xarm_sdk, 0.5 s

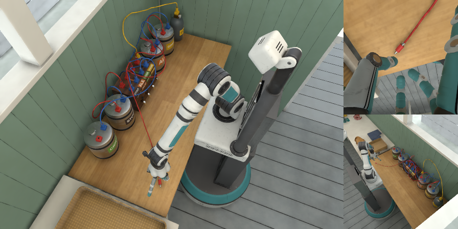R 271 424 140, 1 3 -100, -96 -28 -2, 30, tips 0 -23 147, 113 -37 129, 13 18 147, -13 19 147, -113 -37 129. Base. Camera 62 758 1395, 20 -47 -86, -92 -38 0
arm.set_servo_cartesian([271.5, 424.0, 139.8, -178.8, 1.2, -73.4])
arm.set_gripper_position(160)
arm.move_thumb(0.0, -22.9, 146.7)
arm.move_index(112.9, -36.7, 129.1)
arm.move_middle(13.5, 18.5, 146.7)
arm.move_ring(-13.4, 18.6, 146.7)
arm.move_little(-112.5, -36.8, 129.3)
base.move(0.0, 0.0, 0.0)

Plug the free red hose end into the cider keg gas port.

arm.set_servo_cartesian([269.9, 432.2, 99.8, -177.6, 1.9, -59.6])
arm.set_gripper_position(159)
arm.move_thumb(0.0, -22.6, 147.0)
arm.move_index(112.8, -36.2, 129.0)
arm.move_middle(13.0, 18.0, 146.9)
arm.move_ring(-13.0, 18.2, 146.9)
arm.move_little(-112.8, -36.9, 129.0)
